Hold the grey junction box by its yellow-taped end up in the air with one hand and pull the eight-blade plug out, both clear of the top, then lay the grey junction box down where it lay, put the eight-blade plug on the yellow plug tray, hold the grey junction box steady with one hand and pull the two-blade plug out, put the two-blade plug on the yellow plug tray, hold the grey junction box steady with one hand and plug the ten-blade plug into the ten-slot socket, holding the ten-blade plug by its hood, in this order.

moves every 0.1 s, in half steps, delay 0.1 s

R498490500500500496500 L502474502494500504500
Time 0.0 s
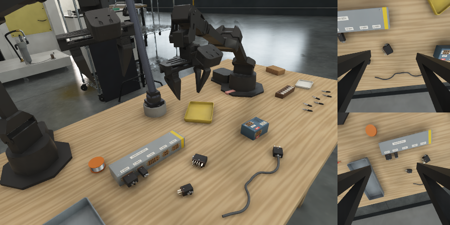C531 R459545356499600500586501551066 L507569380501600501586499550066

L500466504490506505500
L501454508485516507500
L499446514477534510500
L494456521471554512500
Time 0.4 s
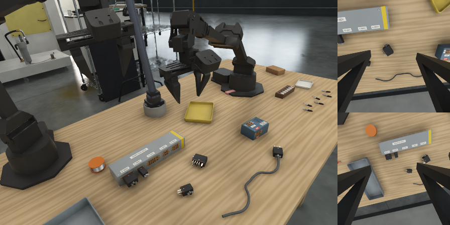C531 R459545356499600500586501550066 L507571380501600500590499544066

L490484525467572511500
L486508527465584509500
L484520527465590509500
L480524526465592511500
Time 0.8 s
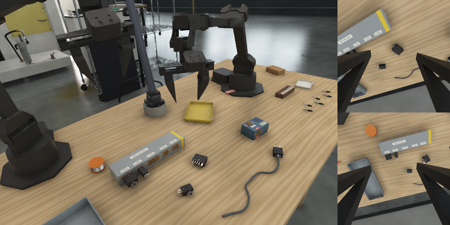C531 R459545356499600500586501550066 L505575382496599489599505509066

L478524524465592511500
L478524524465592511500
L480522522465590511500
L480518522467586511500
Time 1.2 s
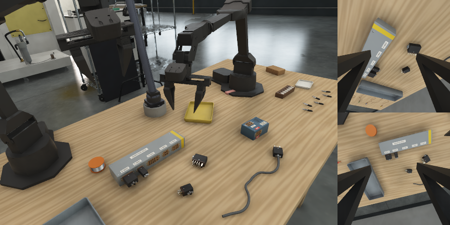C531 R459545356499600500586501550066 L502587386483596479588505453066

L482510520471572510500
L483498515475554510500
L487484509481534508500
L490472503487518507500
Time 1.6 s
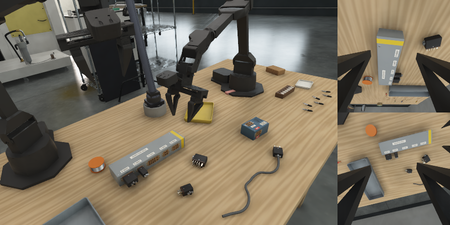C531 R459545356499600500586501550066 L500594388474594477568501427066

hold
L494460500
L496460500493502507500
L494470496
L487486489495500506500
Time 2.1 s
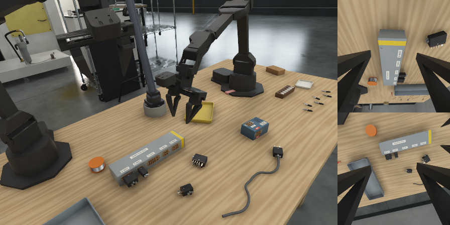C531 R459545356499600500586501550066 L499595389473594477564500423066

L482506481496500506500
L476528478500500506500
L476540476500500506500
L478534476
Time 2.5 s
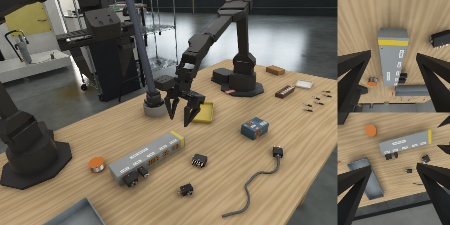C531 R459545356499600500586501550066 L497600387471593478564502423066

L484518479498498506500
hold
hold
hold
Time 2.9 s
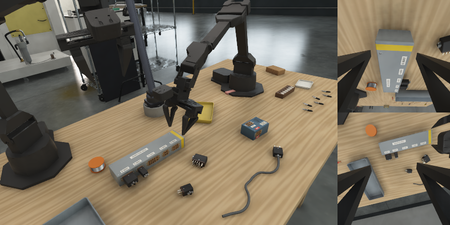C531 R459545356499600500586501550066 L496604386471593479564503424066

hold
L495486488
L497490486496498502500
L495498486
L493506485
L487514483
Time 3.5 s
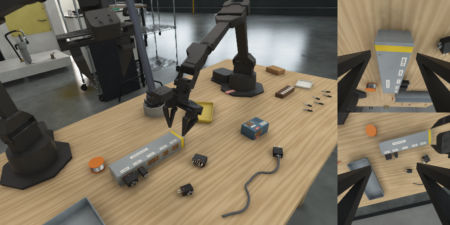C531 R459545356499600500586501550066 L496605386471593479565503424066

L482522481
L480524482
L478522482
L481512486
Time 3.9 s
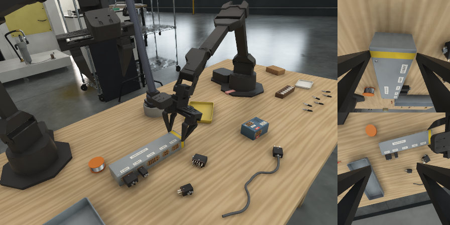C531 R459545356499600500586501550066 L495611384471594479565503424066

L483500487496500504460
L487490489496500504460
L489484491494500504460
L489482491494500504490
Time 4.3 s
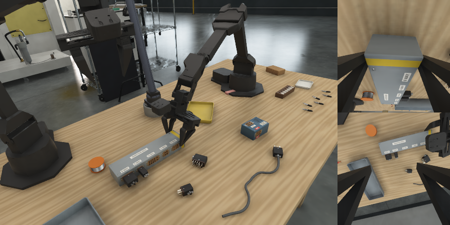C531 R459545356499600500586501550066 L493614384471594479565503424060

L491482491494500504490
L491482493496500504490
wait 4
R496486500499500490480 L487444485491500509500
R494486498499498484500 L482406479487500511500
R494492496500498474500 L482374477485500513500
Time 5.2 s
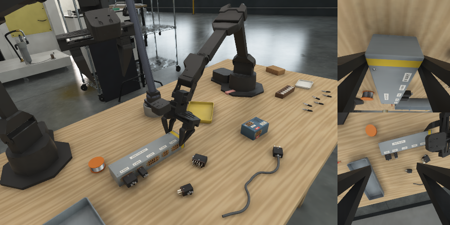C531 R459545356499600500586500551059 L493614383471593479565503424060

R495498492499496466500 L482344475483500515500
R499510490501496458500 L480310476479500518500
R505520486500494454500 L478288476478500520500
R507524483502494448500 L474274478478502520500
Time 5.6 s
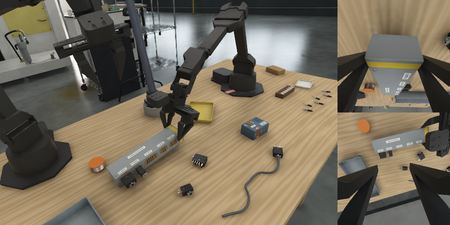C531 R460548355514599501584488553046 L492602382469592478565503424060

R509528483502494446500 L470270478478502520500
R511528481501494444500 L464284475480502520500
R510528479501494444500 L460298471
R510528477501496444500 L460300471482502520500
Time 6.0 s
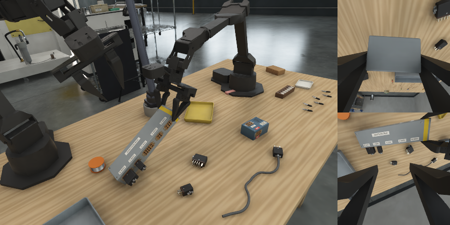C531 R462554353535594504577469555046 L488583379465590474564503423060

R510528477501496444500 L468310475479504514500
R510528477501498444500 L491322489468516499500
R510530477503498444500 L518328505454528482500
R512536475504498446500 L535358515445536466500
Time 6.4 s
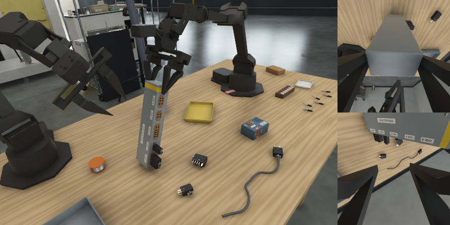C531 R464562349558581508563449558046 L484558375460586468562500422060

R512544473506498447500 L542394519444538458500
R512544475508500449500 L542404521447534460500
R510542477510500449500 L544398525449530466500
R510544475510500451500 L538400523458524477500
